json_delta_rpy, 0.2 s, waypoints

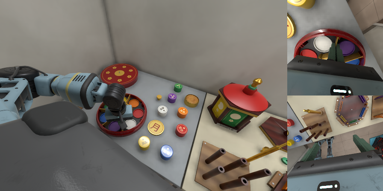R 389 -290 282, 1 1 -100, 0 -100 -1, 110. L 349 295 31, 0 1 -100, -68 74 0, 2. Base. Head 34 46. Camera 168 45 540, 57 39 -72, 56 -83 0

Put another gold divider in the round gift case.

{"right": {"position": {"x": 0.1, "y": 0.0, "z": 0.0}}, "left": {"position": {"x": 0.0, "y": 0.0, "z": -1.0}, "rotation": {"roll": 0.1, "pitch": 0.0, "yaw": 0.0}, "grip": 0.14}, "head": {"pan": -0.1, "tilt": 0.0}}
